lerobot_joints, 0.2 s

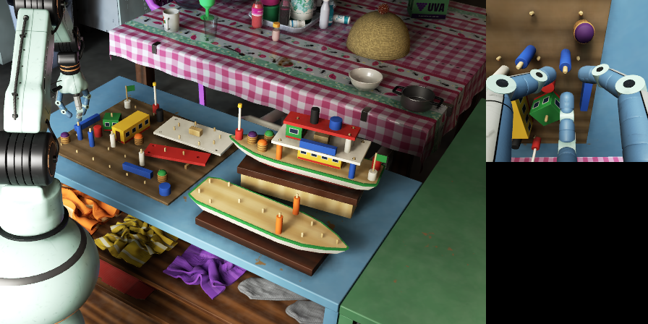R joints -37 39 91 -5 46 -20, 439 330 100, 0 0 -100, 51 86 0, 29, tips 0 -22 146, 20 11 147, -19 11 147. Torso joints 310. Base. Camera -726 -1010 1124, 70 43 -57, 54 -84 3
{"j1.pos": -36.6, "j2.pos": 39.3, "j3.pos": 90.8, "j4.pos": -4.5, "j5.pos": 45.9, "j6.pos": -19.6, "grip.pos": 20, "thumb_x.pos": 0.0, "thumb_y.pos": -22.2, "thumb_z.pos": 146.4, "index_x.pos": 19.7, "index_y.pos": 11.3, "index_z.pos": 146.6, "middle_x.pos": -19.4, "middle_y.pos": 11.1, "middle_z.pos": 146.8, "t1.pos": 310.4, "forward.pos": 0.0, "left.pos": 0.0, "turn_left.pos": 0.0}

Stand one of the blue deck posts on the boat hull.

{"j1.pos": -36.5, "j2.pos": 39.5, "j3.pos": 91.2, "j4.pos": -4.5, "j5.pos": 45.1, "j6.pos": -19.7, "grip.pos": 20, "thumb_x.pos": 0.0, "thumb_y.pos": -22.3, "thumb_z.pos": 146.4, "index_x.pos": 19.7, "index_y.pos": 11.4, "index_z.pos": 146.5, "middle_x.pos": -19.5, "middle_y.pos": 11.2, "middle_z.pos": 146.8, "t1.pos": 310.4, "forward.pos": 0.0, "left.pos": 0.0, "turn_left.pos": 0.0}
